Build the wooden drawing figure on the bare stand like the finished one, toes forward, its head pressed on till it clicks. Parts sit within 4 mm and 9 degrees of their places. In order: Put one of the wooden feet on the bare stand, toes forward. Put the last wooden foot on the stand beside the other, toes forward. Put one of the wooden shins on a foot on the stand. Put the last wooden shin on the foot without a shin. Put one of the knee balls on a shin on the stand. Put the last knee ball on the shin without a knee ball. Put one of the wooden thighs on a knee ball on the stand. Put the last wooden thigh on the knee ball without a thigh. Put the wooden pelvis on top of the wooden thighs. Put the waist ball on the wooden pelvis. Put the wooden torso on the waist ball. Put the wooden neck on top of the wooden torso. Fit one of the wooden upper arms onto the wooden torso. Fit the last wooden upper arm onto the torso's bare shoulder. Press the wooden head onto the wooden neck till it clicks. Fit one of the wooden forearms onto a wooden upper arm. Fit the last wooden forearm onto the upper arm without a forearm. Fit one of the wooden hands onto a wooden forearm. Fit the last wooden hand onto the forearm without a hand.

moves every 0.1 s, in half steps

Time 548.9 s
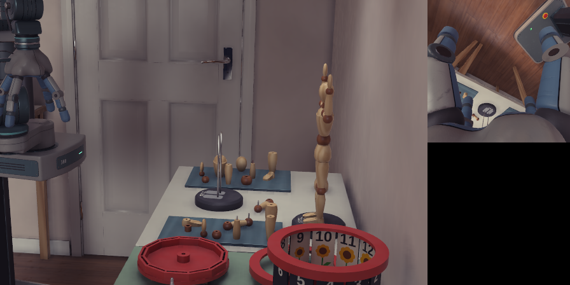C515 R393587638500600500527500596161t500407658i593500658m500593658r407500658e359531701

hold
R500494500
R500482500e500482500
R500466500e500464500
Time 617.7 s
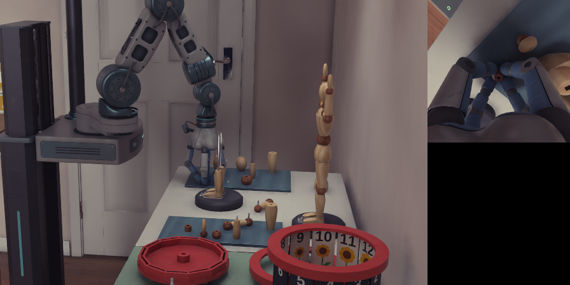C515 R500653719500600500600500495017t500483657i517500657m500518657r481500657e470523709

R504460497500498500500e460486483
R508432490500492500500e443478474
R517410481500484500500e431472467
R526398473500474500500
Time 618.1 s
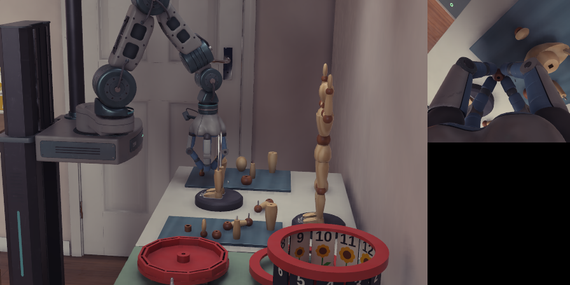C515 R502640717500600500600500501017t500483657i517500657m500518657r481500657e459518704

R528396465500466502500
R529398456500462502500
R532402452498460500500
R529404444498460500500
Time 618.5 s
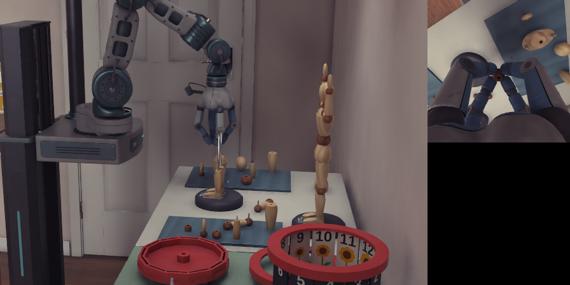C515 R508618708500600500596500527017t500483657i517500657m500518657r481500657e447515699

R525410437500460500500
R521422425500462500500
R514436420498466500500
R505464424498476500500
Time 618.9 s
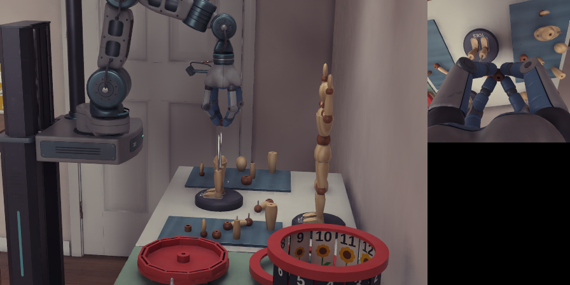C515 R512601694501600500585499552017t500483657i517500657m500518657r481500657e443515695

R496490434500486502500
R494512454
R496522476
R497518492498500498500
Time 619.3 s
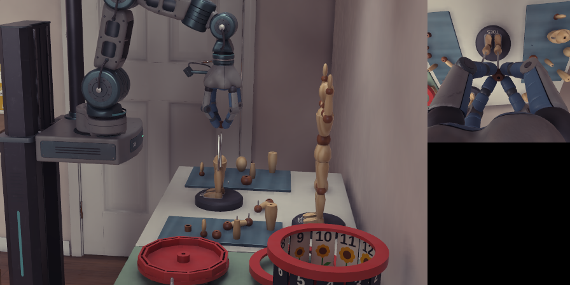C515 R512601684500600501582500557017t500483657i517500657m500518657r481500657e444515693

hold
hold
hold
R500502502
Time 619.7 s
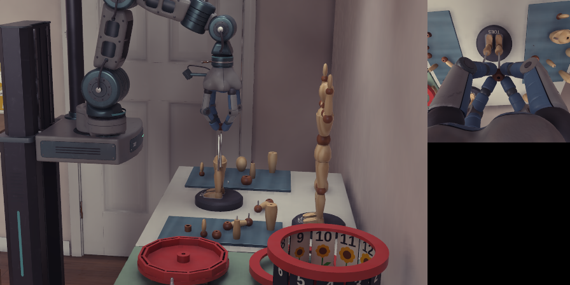C515 R511603683500600500582500558017t500483657i517500657m500518657r481500657e443515693

R500506502
R500512502
R500518500
R500526500
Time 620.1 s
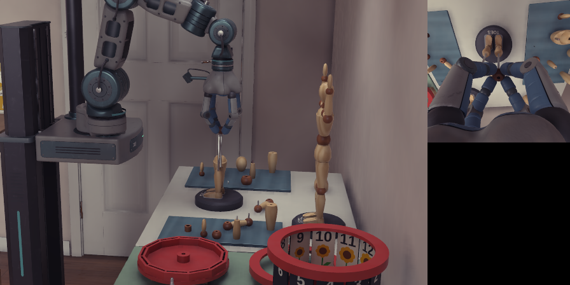C515 R511606683500600500582500557017t500483657i517500657m500518657r481500657e444515693

R500538500
R500558500m501488495
R500576500
R500580500
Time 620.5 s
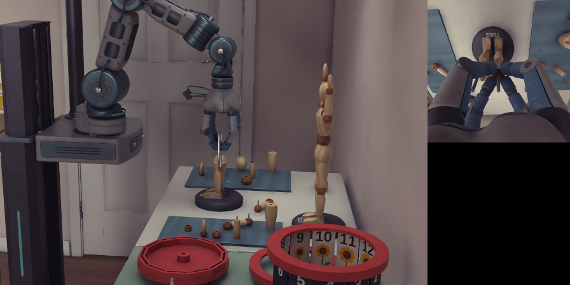C515 R511619683500600500582500557017t500483657i517500657m500518658r481500657e449516692

R500572500
R500552500e523516492
R500532500
R500514500
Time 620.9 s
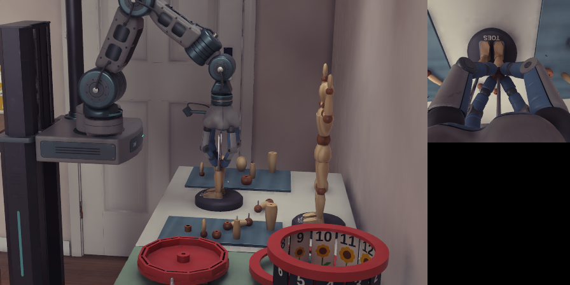C515 R511629683500600500582500557017t500483657i517500657m500518658r481500657e455519691

hold
hold
hold
Rt500505498i491500496m501491496r509500496
Rt500502500i497500499m500497499r503500499
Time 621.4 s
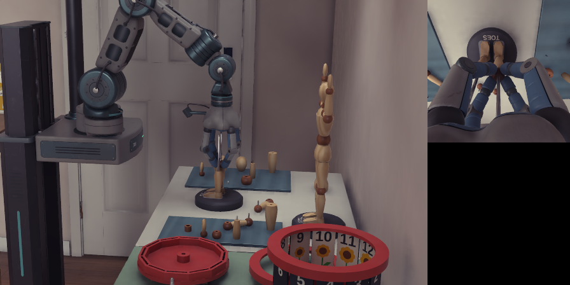C515 R511629683500600500582500557017t500482657i517500657m500518658r481500657e455520691

Rt500499500i501500500m500501500r499500500
Rt500497500i503500500m500503500r497500500
Rt500495500i505500500m500505500r495500500
Rt500492500i508500500m500508500r493500500
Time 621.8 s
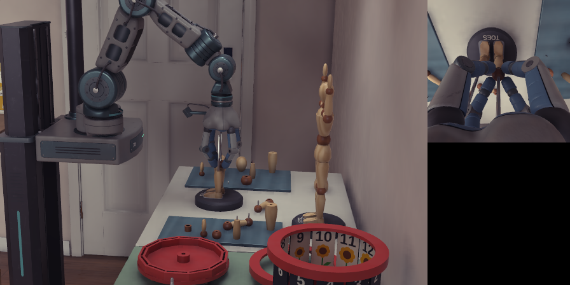C515 R511629683500600500582500557024t500478657i521500658m500522658r478500658e455520691

Rt500494500m500506500r495500500
Rt500497500i504500500
hold
hold
R500484500
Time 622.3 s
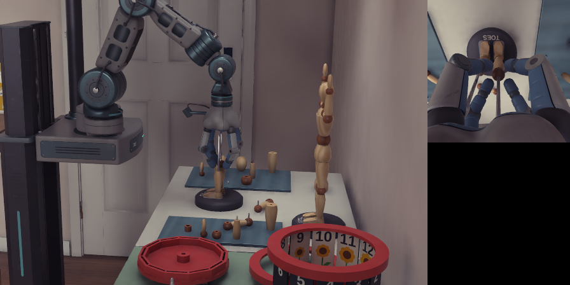C515 R511629683500600500582500557034t500474657i526500658m500527658r474500658e455520691

R500464500
R500434500
R500412498
R498404488
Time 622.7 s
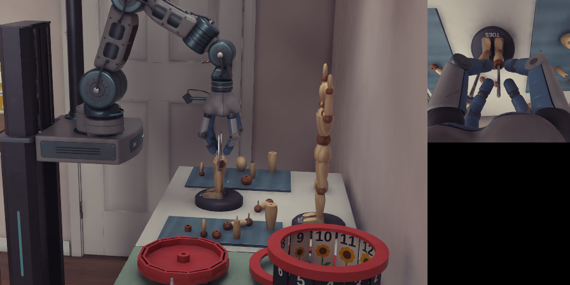C515 R511617683501600500582500557034t500474657i526500658m500527658r474500658e448517692

R496408474
R494424454
R493444436500502502500t500499500i501500500r499500500
R493470416500504502500
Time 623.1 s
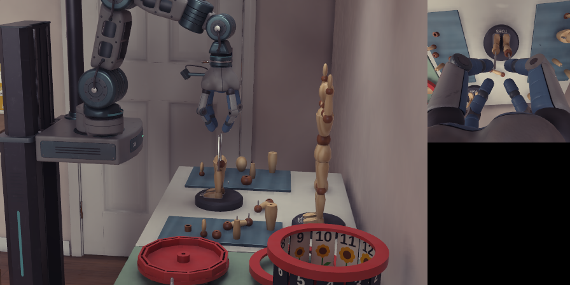C515 R510600675500600500582500557034t500474657i526500658m500527658r474500658e442515691

R493494404500504500500
R494516397500504500500
R496532397498506500500
R497546401498506500500
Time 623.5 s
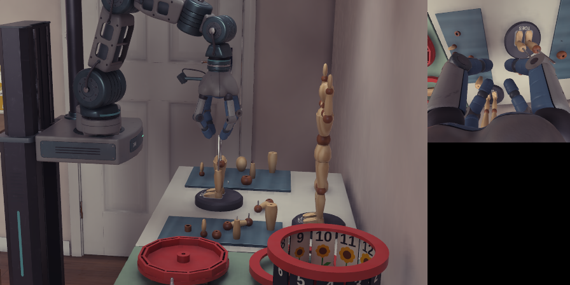C515 R509602653500600500584500554035t500473657i527500658m500527658r473500658e447518684

R500554407498506500500
R501562411500506500500e529534446
R501568414498506498500
R500572419498506498500
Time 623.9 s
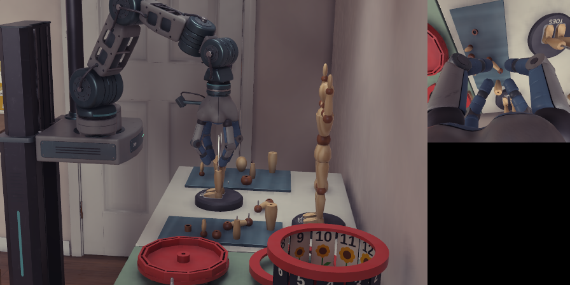C515 R508615634500600501586500551035t500473657i527500658m500527658r473500658e453525672

R503576422
R506582428498504498500
R504586432498506498500
R504586442498506500500
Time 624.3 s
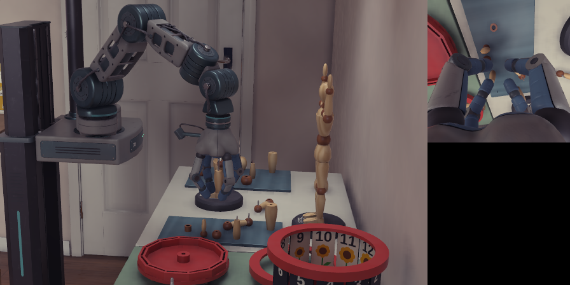C515 R509632618500600500588500548035t500473657i527500658m500527658r473500658e461535661

R504586455
R503570473498502498500
R502546487
R502522498
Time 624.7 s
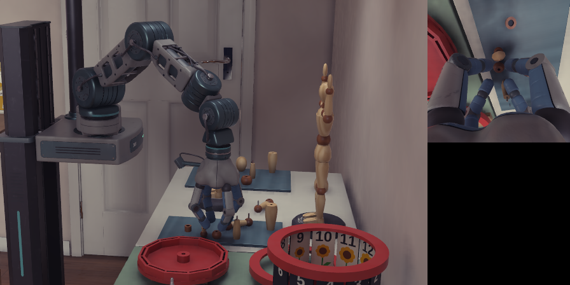C515 R509646611500600500589500546035t500473657i527500658m500527658r473500658e465544655

hold
hold
hold
hold
hold
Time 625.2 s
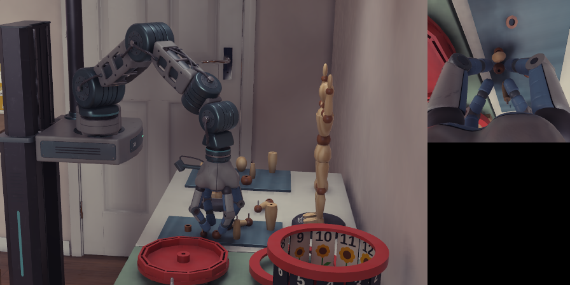C515 R509647612500600500589500546035t500473657i527500658m500527658r473500658e465544655

R500510500
R500520500
R500526500
R500524500
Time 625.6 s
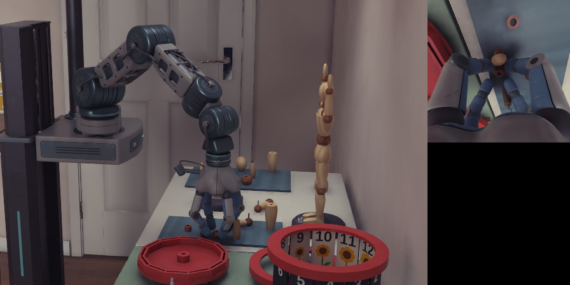C515 R509651611500600500589500546035t500473657i527500658m500527658r473500658e466546654

R500514500
R500504500
hold
Rt500505500i495500500m500494500r506500500
hold
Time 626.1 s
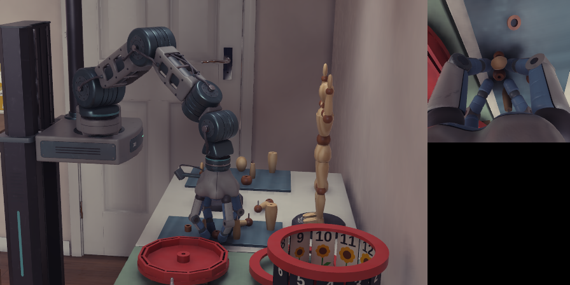C515 R509653611500600500589500546033t500474657i526500658m500526658r474500658e467547654

Ri495500500m500494500
Rt500505500i494500500m500494500r506500500
Rt500505500i494500500m500494500r506500500
Rt500505500i494500500m500494500r506500500
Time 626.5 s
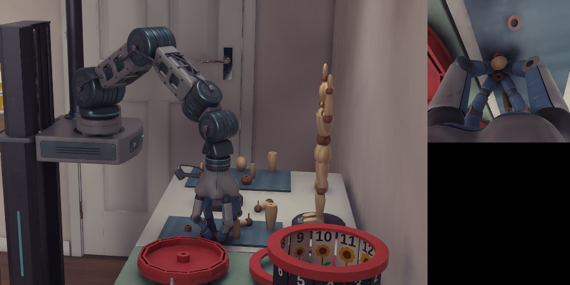C515 R509653611500600500589500546021t500480658i520500658m500519658r480500658e467547654

Rt500501499i497500498m500496498r503500498
R500502500t500504497i493500496m500492495r507500496
Rt500507496i488500494m500487493r511500494
Rt500508496i487500493m500487493r513500493
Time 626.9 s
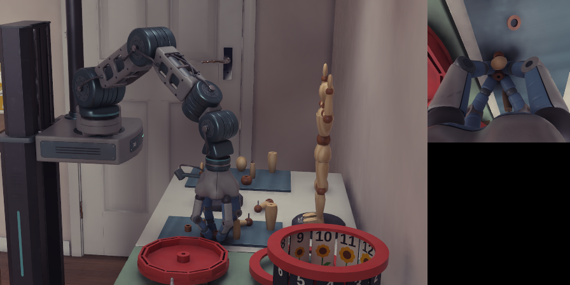C515 R509653611500600500589500546019t500480657i519500658m500518658r482500657e467547654

Rr512500494
Ri488500494
hold
hold
R500484500
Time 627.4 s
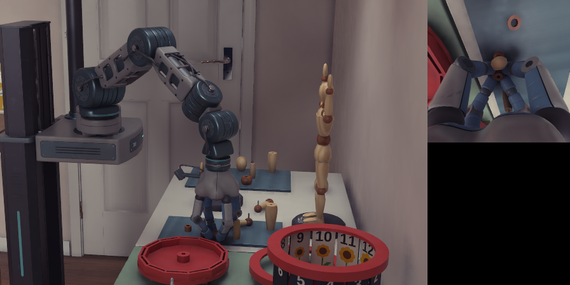C515 R509653611500600500589500546018t500481657i519500657m500518657r482500657e467547654

R500466502
R499438508
R497418519e474458525
R497406531500498500500
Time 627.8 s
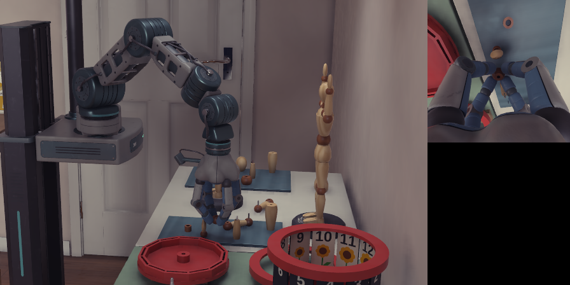C515 R509641613500600499589500546018t500481657i519500657m500518657r482500657e463540657

R493404542502496500500
R495410554502494502500
R495416562500494502500
R494422572
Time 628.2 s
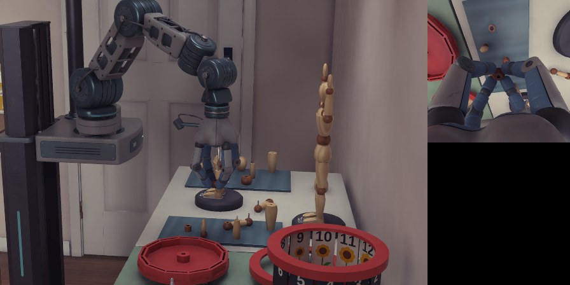C515 R508622624500600499587500549018t500481657i519500657m500518657r482500657e456529667

R496428580502496500500
R496436584502494502500
R497442588502494502500
R500448593502494502500
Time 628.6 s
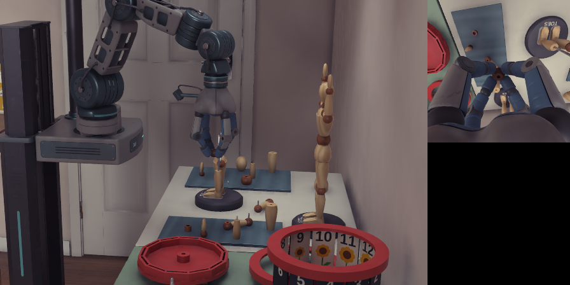C515 R507608641500600499585500552018t500481657i519500657m500518657r482500657e449520678

R503452597500494502500
R505462601500494502500
R508474602502494500500
R508490592502494500500e484494523
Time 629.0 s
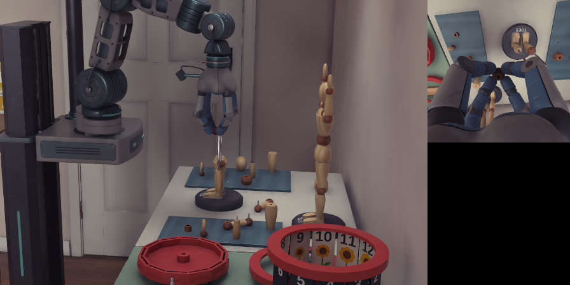C515 R508599662500600499583500556018t500481657i519500657m500518657r482500657e443516688

R510504579
R509518551
R507522527
R502514510
